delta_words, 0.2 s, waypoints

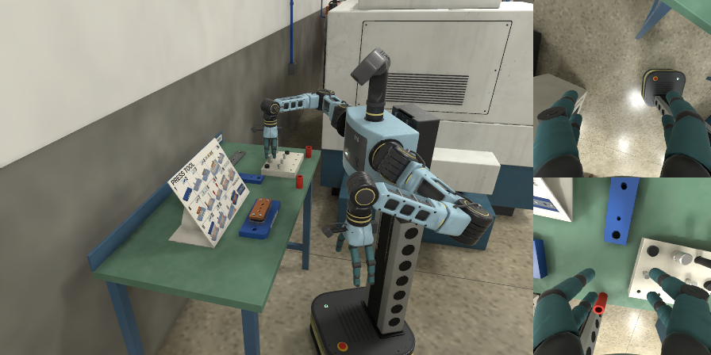R 2 723 1615, 0 100 0, 7 0 100, 70, tips 19 -43 131, 19 43 131, -19 43 131, -19 -43 131. L 211 657 747, 0 100 0, -17 0 99, 112, tips 19 66 131, 19 -66 131, -19 -66 131, -19 66 131. Base. Camera 1738, -1 47 88, 100 3 0

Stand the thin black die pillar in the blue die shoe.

R right 7 up 8 away 55 tipaway 1 cw 12 open 1t500500500i500500500m500500500r500499500 L right 0 B500500500
